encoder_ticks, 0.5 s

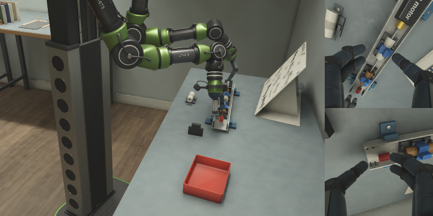R joints -49 19 73 -29 -99 -53, 461 145 84, 15 25 -96, -24 95 21, 37, tips 0 -27 145, 12 27 147, -12 27 147. L joints 25 -15 118 -9 -64 -167, 390 384 129, 0 0 -100, 79 61 0, 45, tips 0 32 146, 12 -30 147, -12 -30 147. Torso joints 794. Base. Camera 773 -929 671, -41 78 -47, 87 49 5
1493,2262,2875,1720,919,1448,37,0,-27,145,12,27,147,-12,27,147,2334,1872,3394,1948,1321,153,45,0,32,146,12,-30,147,-12,-30,147,794,0,0,2048

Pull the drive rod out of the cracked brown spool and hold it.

1494,2321,2711,1744,1024,1501,37,0,-27,145,12,27,147,-12,27,147,2335,1872,3395,1948,1321,153,45,0,32,146,12,-30,147,-12,-30,147,794,0,0,2048
